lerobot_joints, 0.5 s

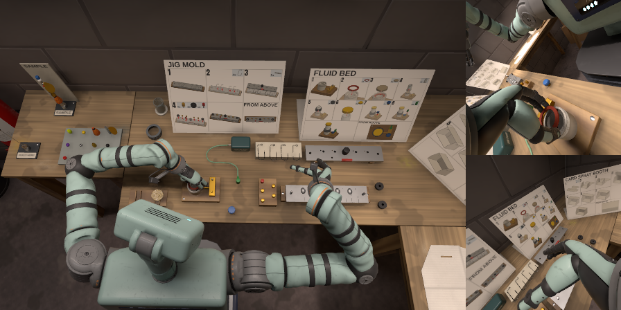R joints 3 87 68 129 -140 135 -102, 382 -394 279, 62 50 -60, 32 -87 -39, 81, tips 13 -10 103, 18 89 104, 3 90 105. L joints 89 40 -54 114 125 -84 5, 379 -41 80, 2 0 -100, 34 94 0, 39, tips 13 -12 104, 20 -63 105, 5 -64 105. Torso joints 154. Base. Camera 43 -186 1187, 38 1 -93, 1 -100 0
{"right_j1.pos": 3.5, "right_j2.pos": 86.7, "right_j3.pos": 68.2, "right_j4.pos": 129.1, "right_j5.pos": -139.8, "right_j6.pos": 134.8, "right_j7.pos": -101.7, "right_grip.pos": 100, "right_thumb_x.pos": 12.6, "right_thumb_y.pos": -10.3, "right_thumb_z.pos": 103.3, "right_index_x.pos": 17.8, "right_index_y.pos": 89.0, "right_index_z.pos": 104.3, "right_middle_x.pos": 3.4, "right_middle_y.pos": 89.5, "right_middle_z.pos": 105.3, "left_j1.pos": 88.9, "left_j2.pos": 40.1, "left_j3.pos": -53.9, "left_j4.pos": 114.4, "left_j5.pos": 124.6, "left_j6.pos": -84.3, "left_j7.pos": 4.5, "left_grip.pos": 48, "left_thumb_x.pos": 12.7, "left_thumb_y.pos": -11.8, "left_thumb_z.pos": 104.3, "left_index_x.pos": 19.7, "left_index_y.pos": -63.0, "left_index_z.pos": 105.0, "left_middle_x.pos": 5.1, "left_middle_y.pos": -63.6, "left_middle_z.pos": 105.4, "t1.pos": 154.5, "forward.pos": 0.0, "left.pos": 0.0, "turn_left.pos": 0.0}

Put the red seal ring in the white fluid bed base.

{"right_j1.pos": 3.5, "right_j2.pos": 86.7, "right_j3.pos": 68.2, "right_j4.pos": 129.1, "right_j5.pos": -139.8, "right_j6.pos": 134.7, "right_j7.pos": -101.7, "right_grip.pos": 100, "right_thumb_x.pos": 12.6, "right_thumb_y.pos": -10.2, "right_thumb_z.pos": 103.3, "right_index_x.pos": 17.8, "right_index_y.pos": 89.0, "right_index_z.pos": 104.3, "right_middle_x.pos": 3.4, "right_middle_y.pos": 89.5, "right_middle_z.pos": 105.3, "left_j1.pos": 87.5, "left_j2.pos": 40.1, "left_j3.pos": -54.4, "left_j4.pos": 114.9, "left_j5.pos": 123.1, "left_j6.pos": -83.8, "left_j7.pos": 4.0, "left_grip.pos": 51, "left_thumb_x.pos": 12.6, "left_thumb_y.pos": -10.4, "left_thumb_z.pos": 104.4, "left_index_x.pos": 19.8, "left_index_y.pos": -64.6, "left_index_z.pos": 105.0, "left_middle_x.pos": 5.1, "left_middle_y.pos": -64.9, "left_middle_z.pos": 105.3, "t1.pos": 154.5, "forward.pos": 0.0, "left.pos": -0.1, "turn_left.pos": 0.0}
